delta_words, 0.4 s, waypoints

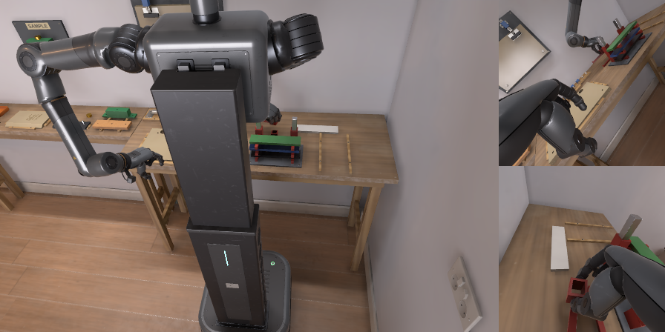R 47 898 1254, 20 93 32, 78 5 -63, 13, tips 15 24 123, 25 63 125, 6 44 65, -13 41 58. L -416 829 891, 11 95 29, -51 30 -81, 32, tips 17 -13 123, 26 -79 125, 6 -44 75, -13 -40 67. Base. Camera 1772, -5 68 73, 100 7 0

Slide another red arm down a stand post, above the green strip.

R right 7 up 33 near 7 cw 27 close 13t505523494i498477491m500501498r500501499 Lt500500500i500500500m500500500r500500499 B500500500
